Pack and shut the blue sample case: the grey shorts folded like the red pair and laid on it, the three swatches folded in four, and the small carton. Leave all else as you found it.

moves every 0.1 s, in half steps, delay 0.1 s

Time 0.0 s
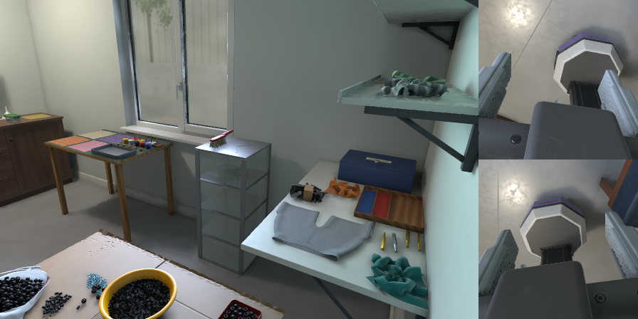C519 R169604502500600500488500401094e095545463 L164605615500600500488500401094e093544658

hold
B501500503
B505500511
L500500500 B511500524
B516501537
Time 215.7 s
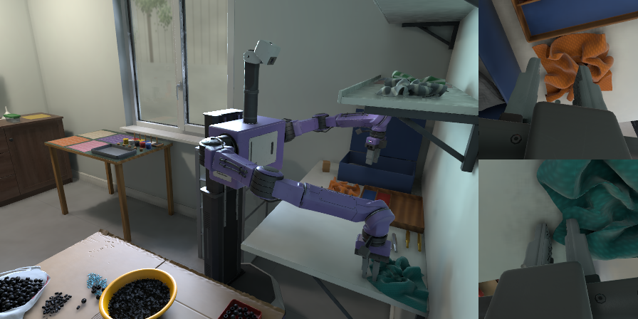C519 R607662431506600497586494449018e524592453 L665619579499600503418501443037e618582644

R509508493497498497500 L431500422499518502500
R509508493499498498495 L431500422499518502500
R509508493499500496495 L431500422498518501500e521494465
R509508493498500499500 L431500422498518501500
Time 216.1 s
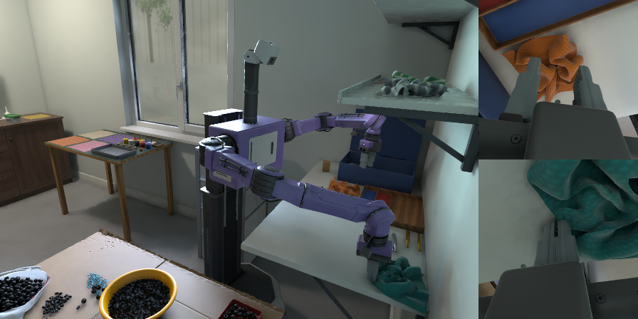C519 R608662430508600496586491450002e524592454 L652619565499600502412500452037e621580639

R505508496498500499500 L431502422498518501500
L431502422498518501500
L431500422498518501500
L429500422498518501500
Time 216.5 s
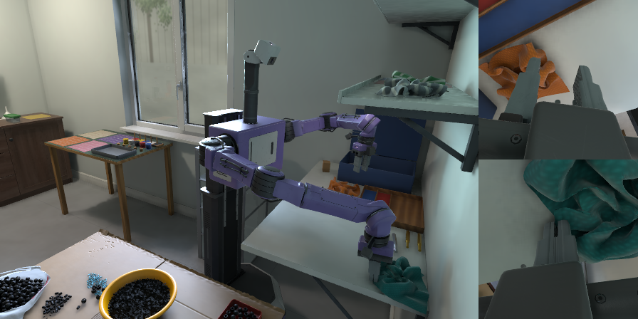C519 R609662430509599495586489450002e525592454 L640619551500600501408500462037e625578631

L431500422498516501500
L434500427498516501500e519490433
L455500448498512501500e512496455
hold
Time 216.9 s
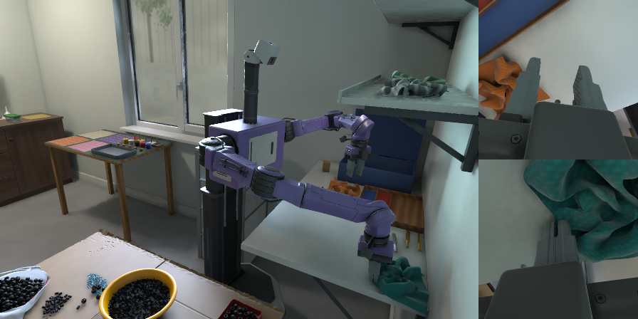C519 R609662430510599495586489450002e525592454 L628619538500600501404500472037e629574620

L496500493
hold
hold
hold
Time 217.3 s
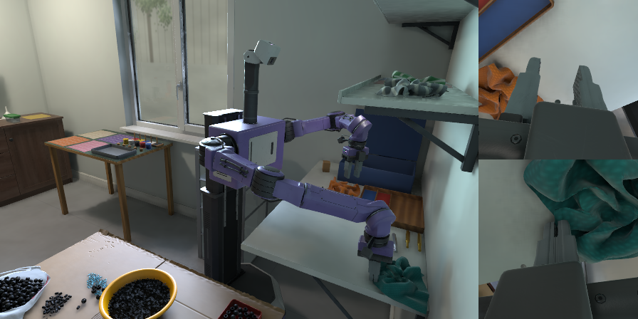C519 R609662430509599495586489450002e525592454 L625619534500600500403500475037e629575617

hold
L504502499
L503502497
L503502497
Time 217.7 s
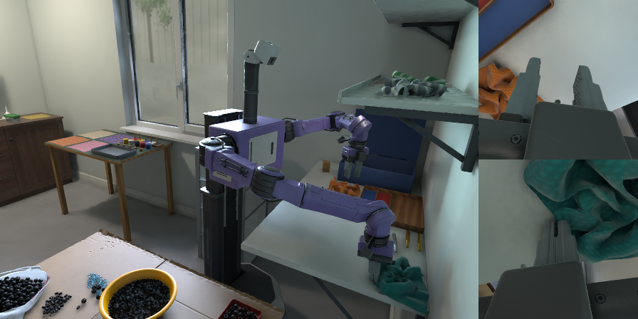C519 R609662430510599495586489450002e525592454 L625619534500600500403500475037e629575617

hold
hold
R482484511496500495500
R463462525493500489500
R443448541492504488500
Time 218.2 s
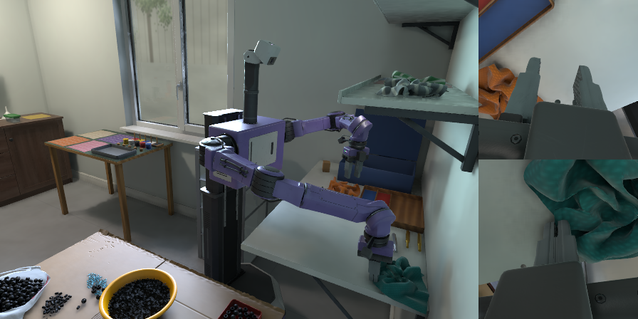C519 R609662430510599494586489450002e524592453 L625619534500600500403500474037e629575617

R431452552495506489500e408454446
R429460559496508493500e417460461
R431464558496510495500e421464470
R433464558496510495500e430462478
